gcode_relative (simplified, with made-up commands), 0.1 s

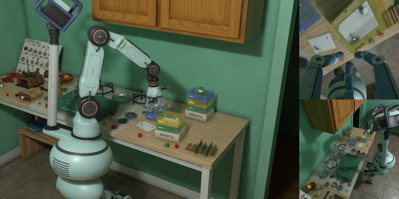R 262 -246 171, 2 -10 -99, -88 -47 3, 30, tips 0 -23 146, 20 11 147, -20 11 146. Base. Camera -1435 -1264 1116, 77 48 -41, 53 -85 0

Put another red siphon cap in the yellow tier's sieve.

G91 G1 X-11.2 Y14.7 Z-10.8 A0.9 B0.6 C9.4 S30.3
